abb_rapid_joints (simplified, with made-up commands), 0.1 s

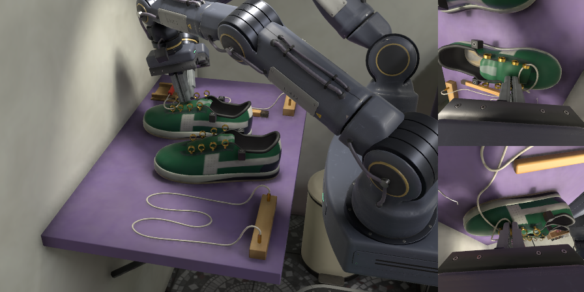R joints 4 49 -12 70 28 82 -109, 530 -176 78, -22 66 -71, -97 -7 23, 5. L joints -32 76 7 31 -13 94 -47, 531 -141 92, -23 -4 -97, 97 7 -24, 3. Torso joints 473. Base. Camera 210 913 645, 18 -82 -54, -98 -22 0
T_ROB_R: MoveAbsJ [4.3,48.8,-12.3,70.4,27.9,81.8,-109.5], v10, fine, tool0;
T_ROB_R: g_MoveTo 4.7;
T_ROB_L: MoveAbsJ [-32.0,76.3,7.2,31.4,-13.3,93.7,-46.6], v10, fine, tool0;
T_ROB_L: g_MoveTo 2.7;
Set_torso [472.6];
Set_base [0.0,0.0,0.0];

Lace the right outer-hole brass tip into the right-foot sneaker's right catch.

T_ROB_R: MoveAbsJ [4.4,48.8,-12.3,70.4,27.8,81.8,-109.5], v10, fine, tool0;
T_ROB_R: g_MoveTo 14.8;
T_ROB_L: MoveAbsJ [-32.0,76.3,7.2,31.5,-13.2,93.7,-46.6], v10, fine, tool0;
T_ROB_L: g_MoveTo 0.3;
